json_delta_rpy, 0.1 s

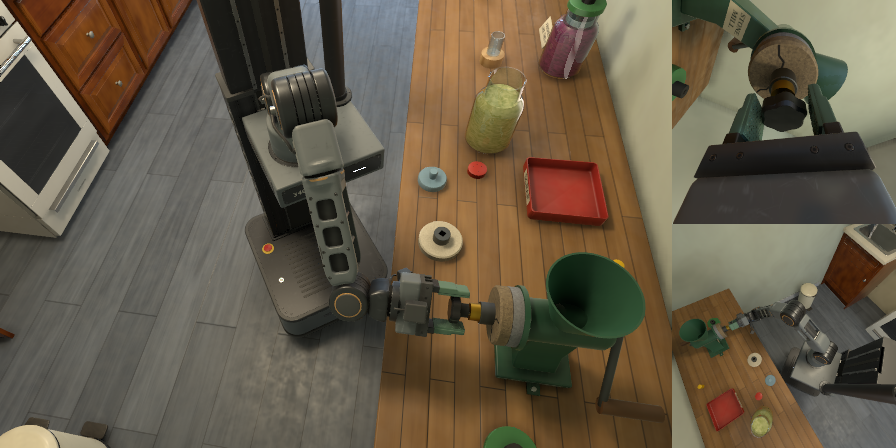R 660 77 175, 56 83 1, -62 41 68, 55. Base. Camera 836 -194 890, -51 18 -84, 41 91 -5

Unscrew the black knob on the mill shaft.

{"arm": {"position": {"x": -0.1, "y": 0.0, "z": 0.0}, "rotation": {"roll": 6.9, "pitch": 10.0, "yaw": 0.3}}}
